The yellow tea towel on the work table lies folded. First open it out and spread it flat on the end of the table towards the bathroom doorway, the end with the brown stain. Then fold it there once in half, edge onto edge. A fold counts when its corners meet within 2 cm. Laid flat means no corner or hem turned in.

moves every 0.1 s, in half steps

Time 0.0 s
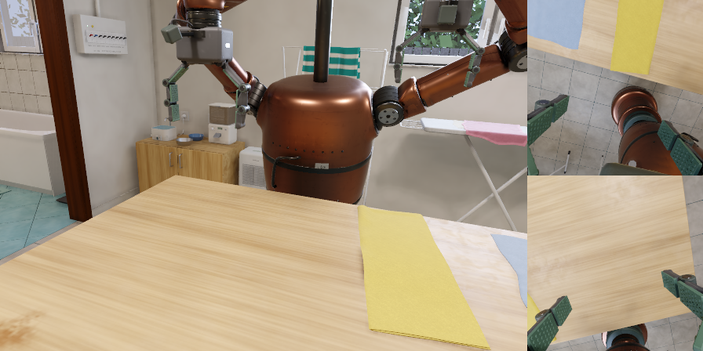C519 R471535425500600500406500534138e447484510 L599514460500600500406500534138e669489490

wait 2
L496502503
L492504501503500504500
L484506502505498505500
L478508503507498509500
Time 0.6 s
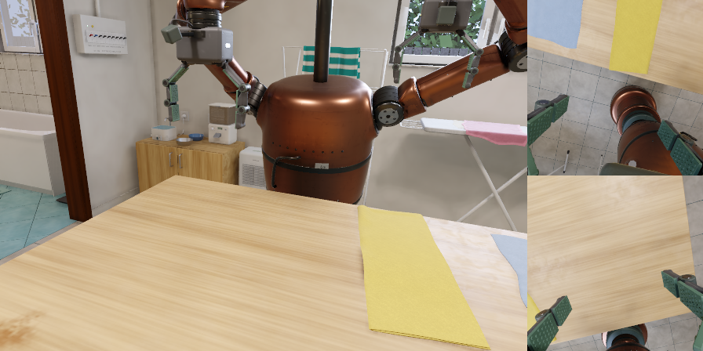C519 R471535425500600500406500534138e448484510 L597514460499600501406498534138e669489489

L470512504510498513500
L465514507512496514500
R500498502 L457516508515494518500
L451516509517492520500
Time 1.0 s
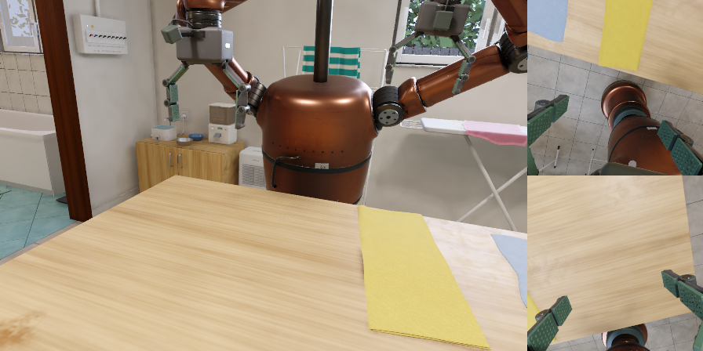C519 R471535425500600500406500534138e448484510 L592516461491599507406489531138e669489488

L443516510519492524500
L439516509524490525500
L433514509526486529500
L426510508530482530500
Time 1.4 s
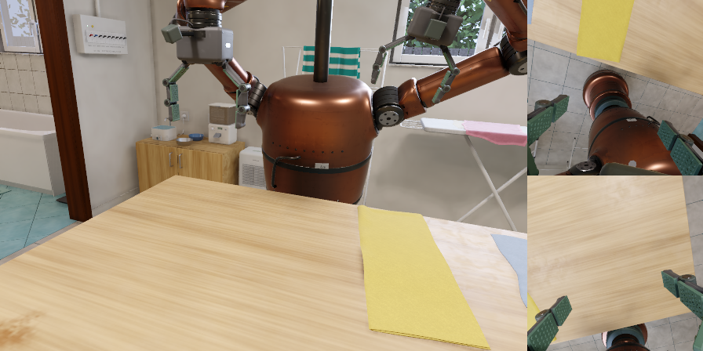C519 R471535425500600500406500534138e448484510 L584519462479596517406476525138e668491486

L422506509535478533500e501526480
L418500505539476535500e501528478
L415496500542472537500e503532477
L414490492545466536500e503530479
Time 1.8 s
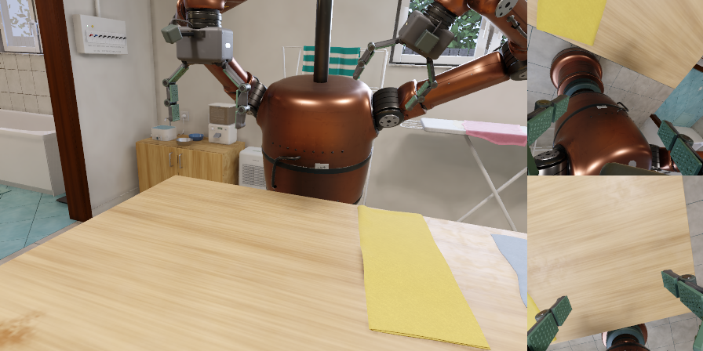C519 R471535425500600500406500534138e447484510 L569520463457584533412453504138e668495482

L415486484549462535500
L415480470555456535500
L419480453559452534500
L422480434565446533500e508538483
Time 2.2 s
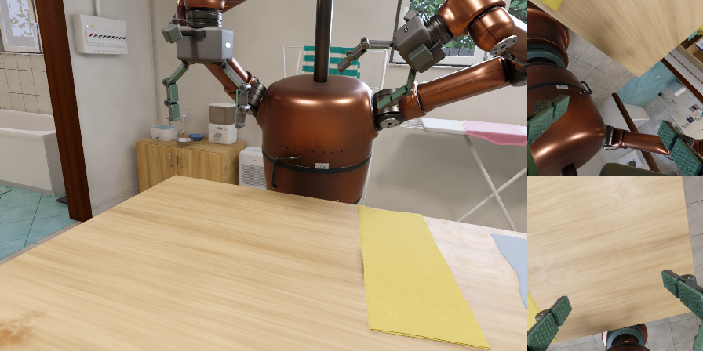C519 R471535425500600500406500534138e448484510 L555517459434562543425442469138e668499479

L429482415569440533500e510544482
L440486391575436530500
L451496366583430529500
L465508339591426528500
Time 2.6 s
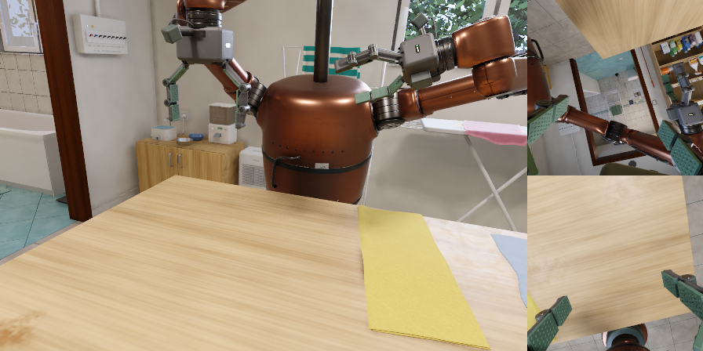C519 R471535425500600500406500534138e448484510 L544515443412532536453454425138e669505476

L479522323596422525500
L496532317596426523500
L511538323592432521500
L519540334586440522500e498520488
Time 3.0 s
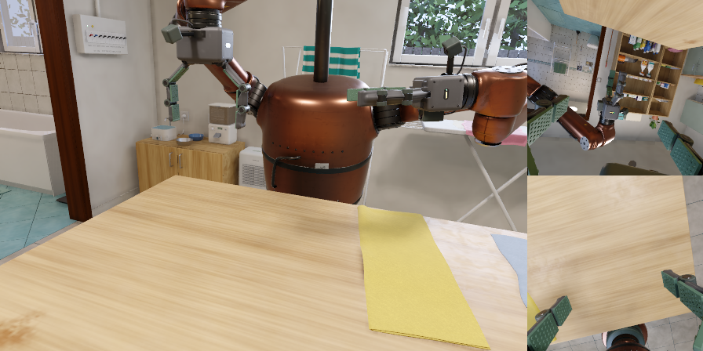C519 R471535425500600500406500534138e447484510 L542519413401508507493501400138e669511473

L525542345580444523500e494510489
L526542357576450522500e488500488
L530546367573454520500e486498486
L533552376572456520500e484498484
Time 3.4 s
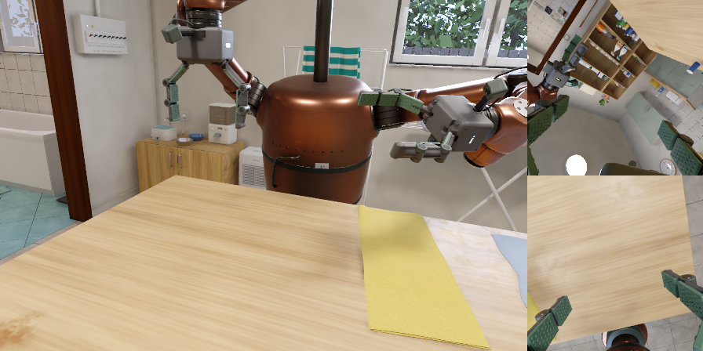C519 R471535425500600500406500534138e447484510 L546526389402499479518545412138e667513470

L536560384570458521500e482494484
L540570393569458519500e480490485
L541582403569458517500e480488487
L543594415571460516500e478488485
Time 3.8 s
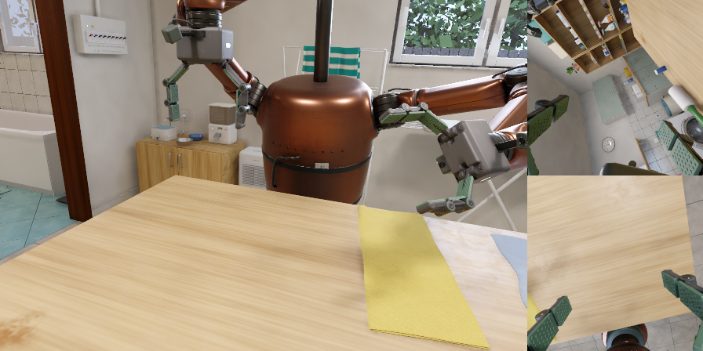C519 R471535425500600500406500534138e448484510 L552537370410501457528577443138e664511467

L545606429571460516500e478488485
L546614441573462514500e476486485
L544622453577462513500e473486484
L537630464585462512500
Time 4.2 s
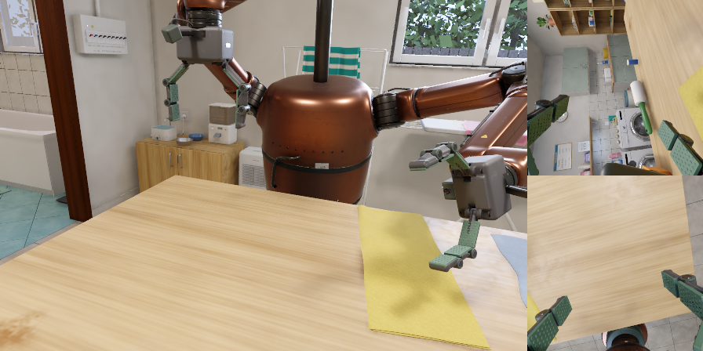C519 R471535425500600500406500534138e448484510 L560556359420515442528595486138e660510465

L523636479599460514500
L503626490611462515500
L478600499613464514500
L464564501603466512500e436488463
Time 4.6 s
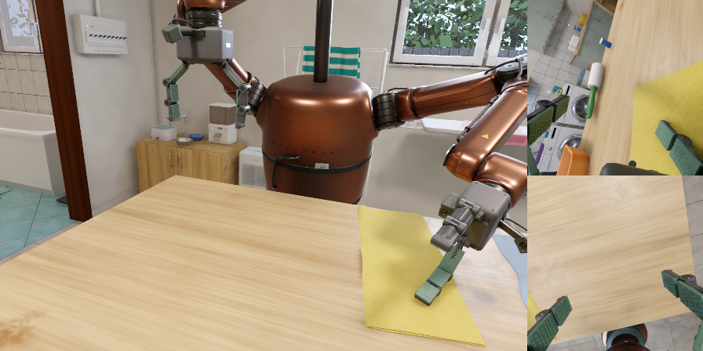C519 R471535425500600500406500534138e448484510 L561577356430542443515587546137e653508460

L460542502592468505500
L465522499579466501500e437492466
L473510498572464498500e443498472
L480504499566460495500e443500472
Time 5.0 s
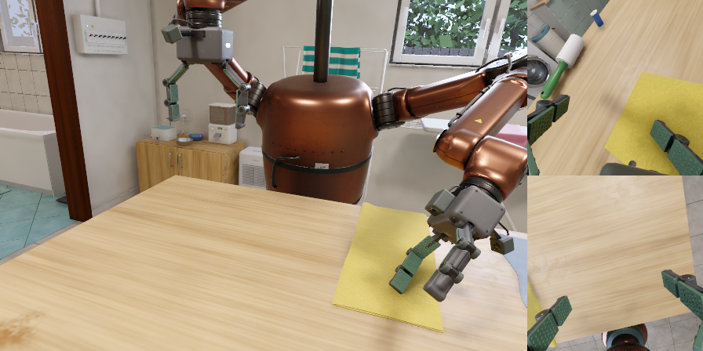C519 R471535425500600500406500534138e448484510 L555582357438566458500554584137e643507454

L488500500560456494500e448502475
L494498501555452490500e450504477
L500494502551450489500e453506478
L505490503549448489500e452510476
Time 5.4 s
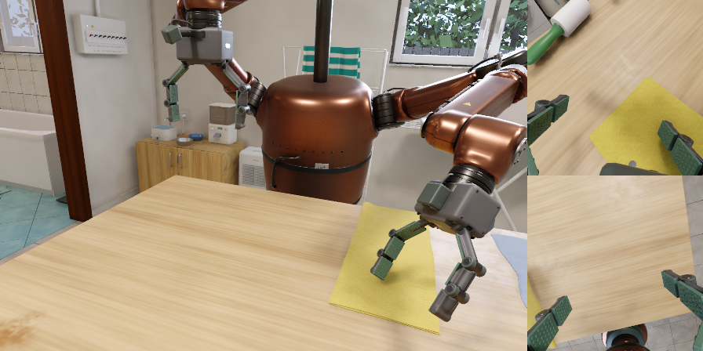C519 R471535425500600500406500534138e448484510 L553582357451581468478524595138e634508450

L509490505545446488500e453508480
L511490507541444488500e459512482
L514490510537444487500e459510482
L516488512535446487500e460508485
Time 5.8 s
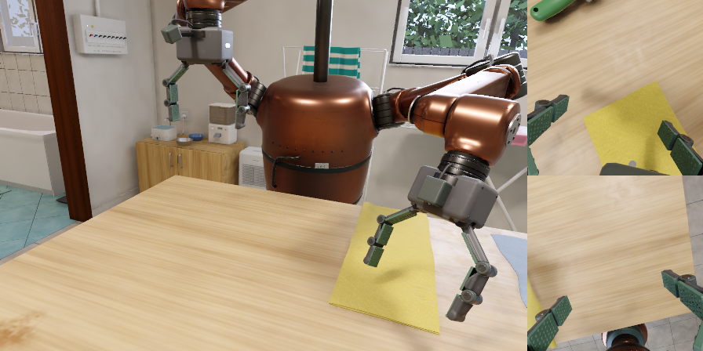C519 R471535425500600500406500534138e448484510 L555581357465591476450503587138e627510447

L518486514532446485500e460510487
L518488516528448486500e464510485
L518488516526450484500e468512488
L519488518522452485500e468510490
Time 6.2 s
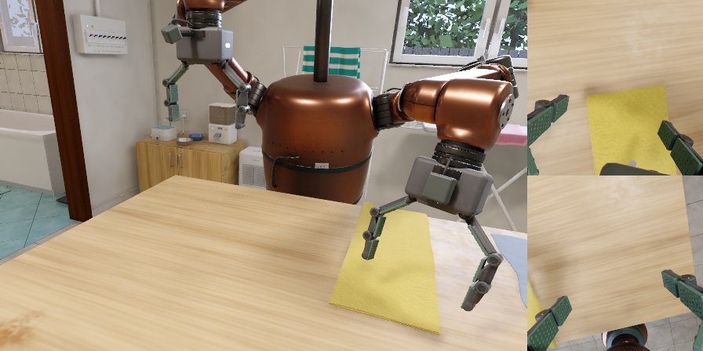C519 R471535425500600500406500534138e448484510 L558579360479596484426495567138e621511445

L519486518522454487500e469508492
L519486518518458487500e471508492
L517488518516460488500e477508495
L517490518514464488500e475506493
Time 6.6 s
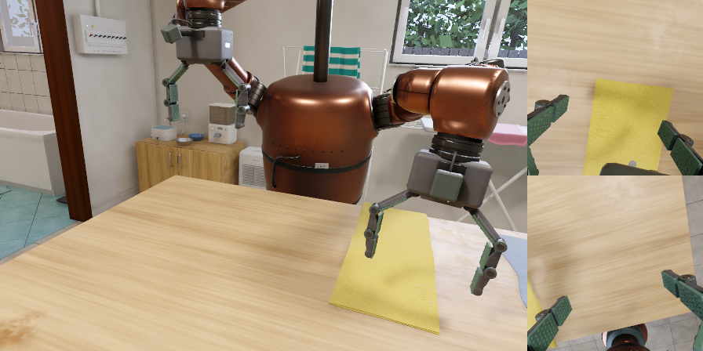C519 R471535425500600500406500534138e448484510 L561577362489599491411494546138e617513444

L515492518512468488500e479506495
L512492514510472488500e481510495
L510490515509476491500
L510490513507478493500
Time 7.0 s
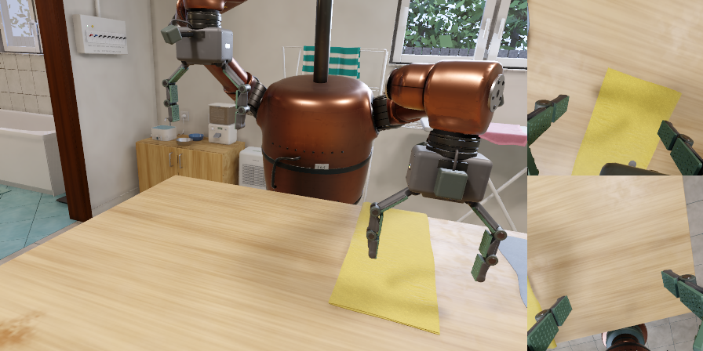C519 R471535425500600500406500534138e448484510 L563576365496600497404498529138e614514443

L510494511507482493500
L507498507505486495500
L503498506503492495500
L503496504502496498500
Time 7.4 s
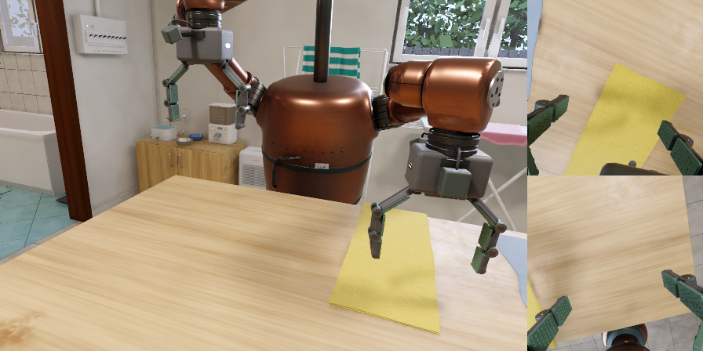C519 R471536425500600500406500534138e448484510 L565575366500600500402500520138e612514443

R500498502
hold
hold
hold
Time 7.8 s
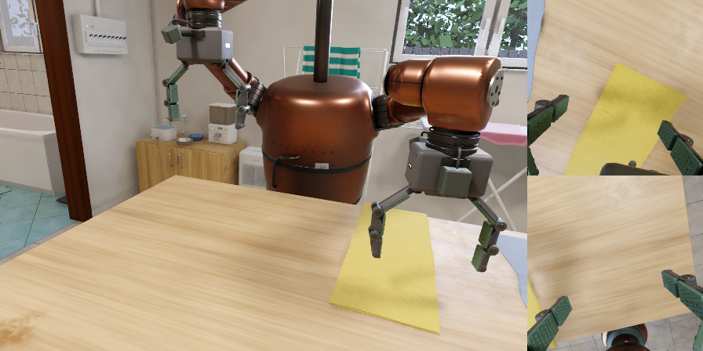C519 R471535425500600500406500534138e448484510 L565575366500600500402500520138e611514443

hold
hold
L491510509500506500494
L480524519500512500482
L464542533500520500500
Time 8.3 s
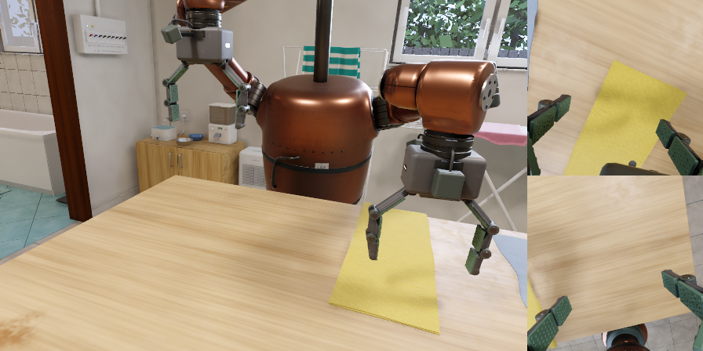C519 R471535425500600500406500534138e448484510 L563577368500600500403500524130e612514443

L453554541500526500479
L453556541500528500500
L461550536500524502500
L475544524500516502500
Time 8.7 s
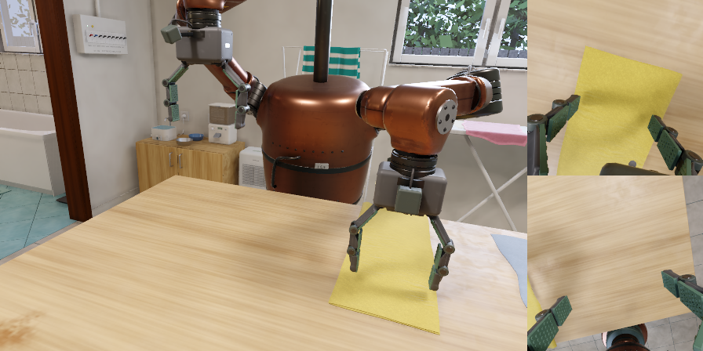C519 R471535425500600500406500534138e448484510 L556586374500600500407500538113e614517442

L486538514
L495534505
L498532502
L500522502
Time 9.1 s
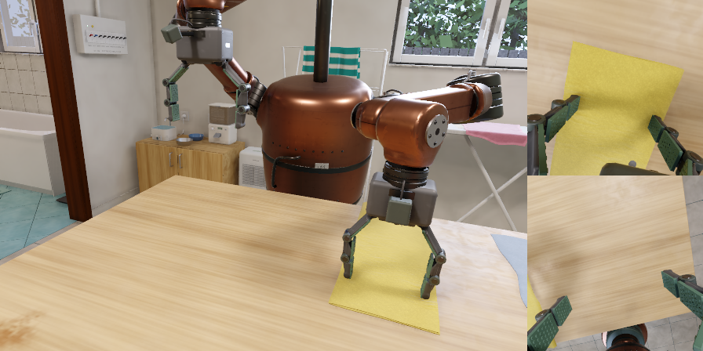C519 R471535425500600500406500534138e448484510 L555590375500600499408500539114e615519442

hold
hold
hold
hold
R488504500500508500495 L496512503502504500500
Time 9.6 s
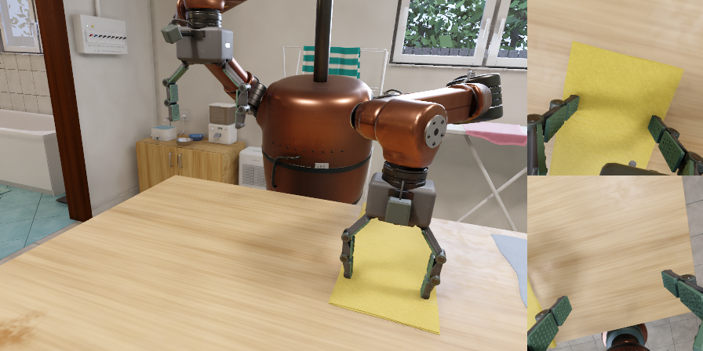C519 R471535425500600500406500534138e447484510 L555590375500600499408500539116e615520442

R474510500498518502485 L491508505502508500500
R454518502499532504500 L475506512502518500500
R440524502499540504483 L458506518502530502500
R432526506499546504500 L441506524502542502500
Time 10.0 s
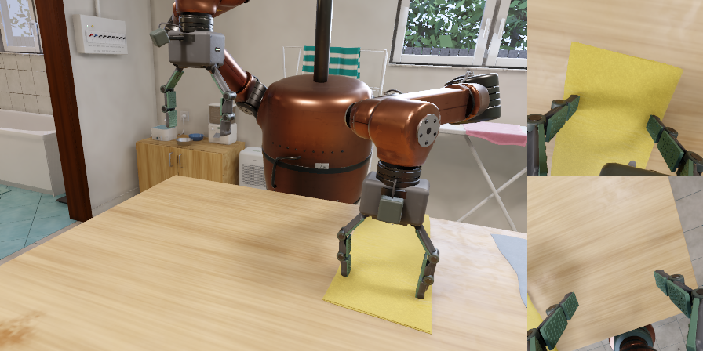C519 R465538426498600500412499547119e445485512 L552590376501600499411501546114e613520442

R428528504497548505484 L431508528502548502500
R428528504497548506500e476500519 L428508530500550502500e463502495
R428528504497548506484e480500517 L426508533500550502500
R428526504497550506500e484500512 L422508535502550502500
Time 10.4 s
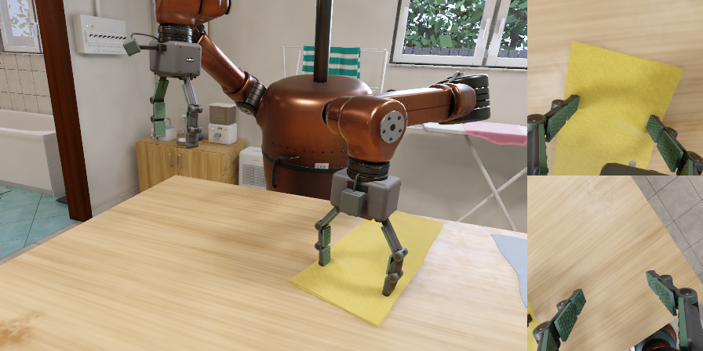C519 R453543426495600499428497569099e440485515 L541590381500600499427501568113e607520441

R428526506497550506485e482502513 L416508538502550502500
R428528504497550506500 L411506543502550502500
R428530504497548506484 L407506545502550502500
R430528504499548506500 L406506548502550502500
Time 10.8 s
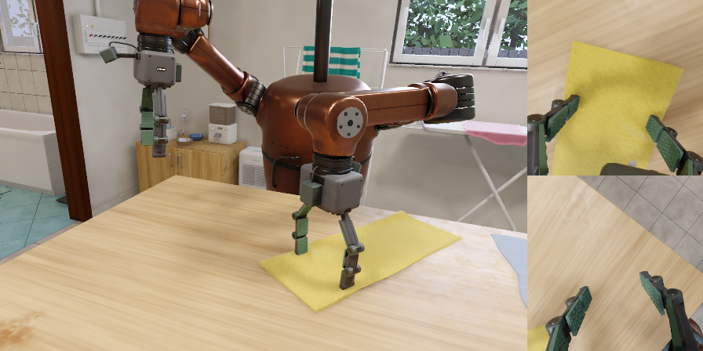C519 R441547427491600499451496587080e437486516 L527590387500600499449501586113e599520441

R428528504497548506484 L402508548502550502500
R426528504497550505500 L398508553502548502500e428506506
R428528506497548505485 L395506557502546500500
R428528506497550505500e492510497 L391506560502544502500
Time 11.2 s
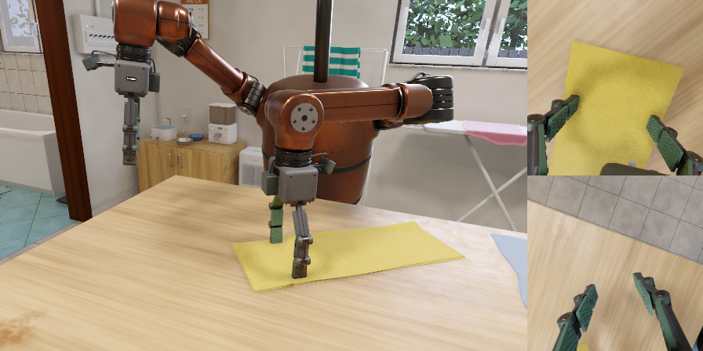C519 R429552428489599501478497597060e435489517 L511590395500600499474501596113e587521442

R430528504499548506485 L391506560502544502500
R430528504497550506500 L392506562503540504500
R430528504497548506484 L394506561501538506500
R428530506497548506500 L392506562501534510500e434510521
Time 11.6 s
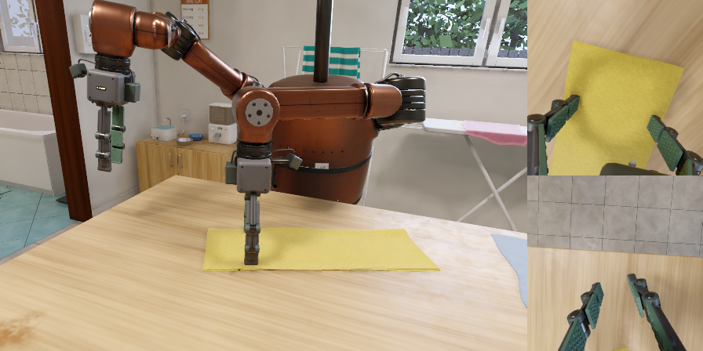C519 R419556428486599503502498600044e434491516 L496590403499600500494500600114e574523445

R430528506497546506489 L392506562502534514500e440510521
R440522504499540506500 L392504564505530520500e454512519
R454518502499532504500 L392504564506530525500e465518513
R470512502499520504500 L392504564506526531500e473524506
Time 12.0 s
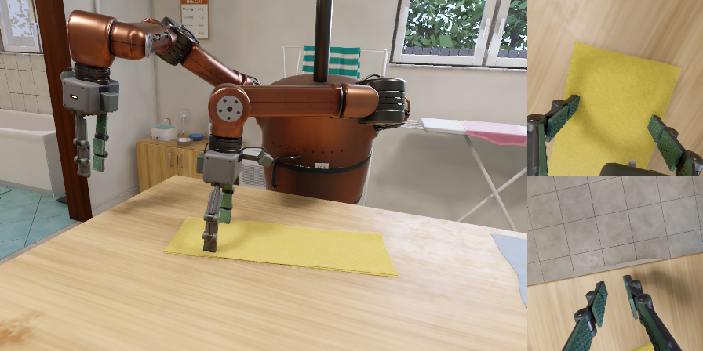C519 R407561429484599506530499595030e433495514 L476590414490599501514500599114e565524448

R486506500498510502500 L392504562509526533500e475528508
L392504562509524535500e473532506
L393504559511522535500e471536508
R500500500 L406504552511518533500e477532507
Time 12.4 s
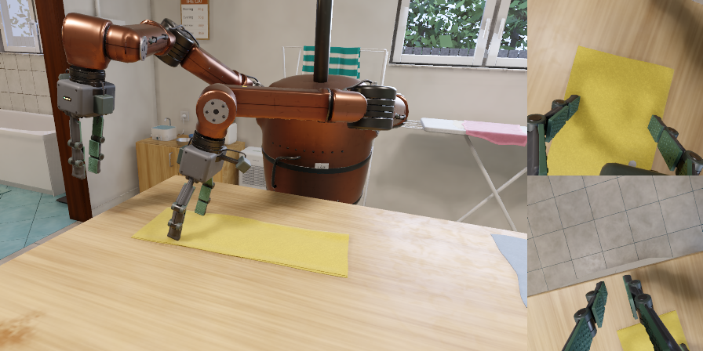C519 R405562429484599506534500594030e433495514 L458589424472596508528500596114e561528449

L425500543510514527500
L453484527
L477466511503504510490
L508452485501502504490
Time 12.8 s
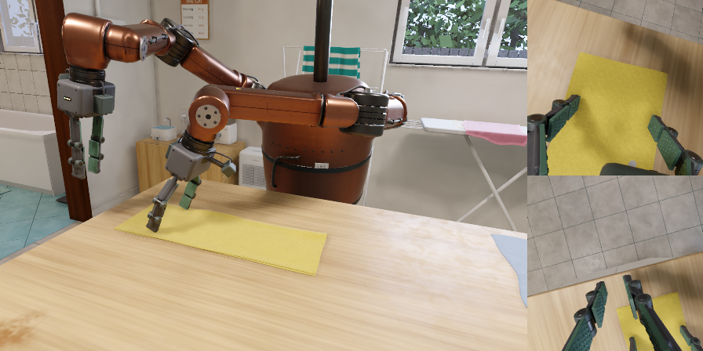C519 R405562429484599506534500594030e433495514 L449588429463592514534500594112e558530451

L533448465500500500474
L555456444500500498500
L563468431499500496472
L568476424499500494500
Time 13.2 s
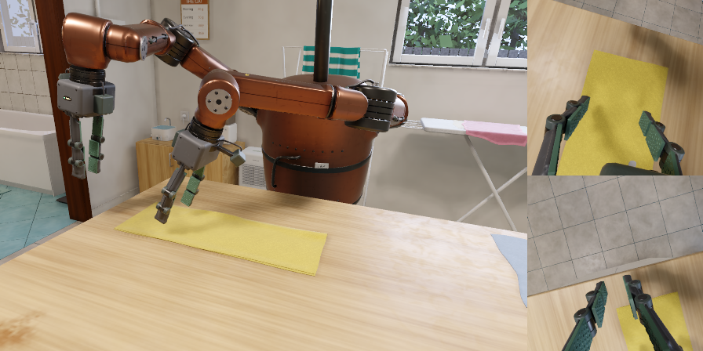C519 R405561429484599506534500594030e433495514 L455580422463592513534500594081e562527449

L570478423497500494474e523482491
L570476423497500494500
L568476426497500494480
L561478433
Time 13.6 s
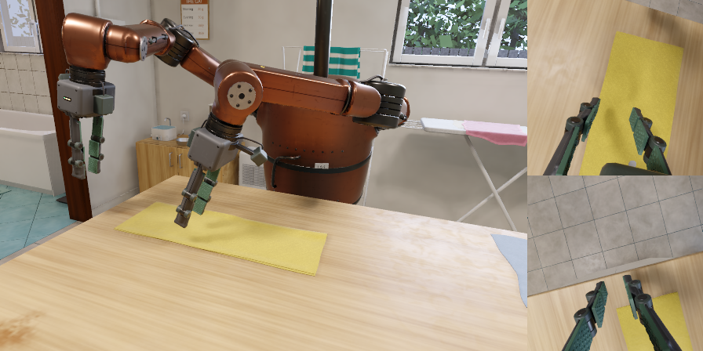C519 R405561429484599506534500594030e433495514 L467576409466593512534500594049e565525448

L551482444499500496500
L533488463
hold
L505498495498500498500
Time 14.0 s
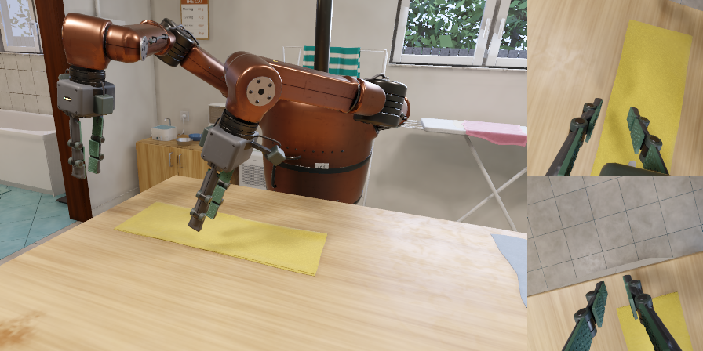C519 R405561429484598506534500594030e433495514 L474574401467594512534500594045e565524448

hold
hold
hold
hold
L505510507500500498500
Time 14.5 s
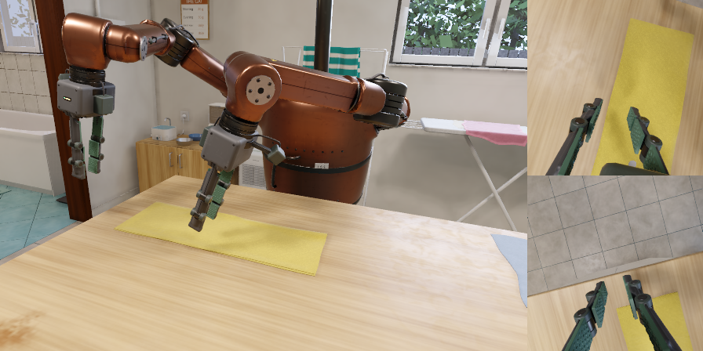C519 R405561429484599506534500594030e433495514 L474574401468594512534500594045e565524448

L510524517499500494500
L520540525497498492500
L523550531497498490500e544510482
L520550527497498492500
